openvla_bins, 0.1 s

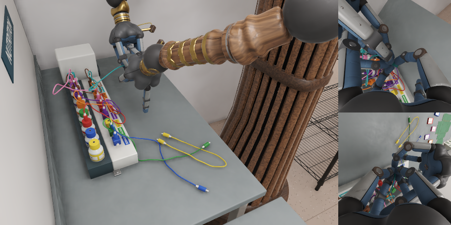R -132 -162 985, 23 97 5, -47 15 -87, 0, tips 0 -9 179, 10 0 179, 0 11 180, -11 0 179. L -126 -134 996, -33 6 94, 91 -26 33, 7, tips 0 12 161, 128 0 172, 0 -14 161, -129 0 171. Base. Camera 1562, 1 -78 -63

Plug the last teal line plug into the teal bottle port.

128 128 128 128 128 128 0 128 128 128 128 128 128 128 128 128 128 128 128 128 128 128 128 128 128 0 128 133 132 128 128 128 129 120 134 128 128 128 128 128 128
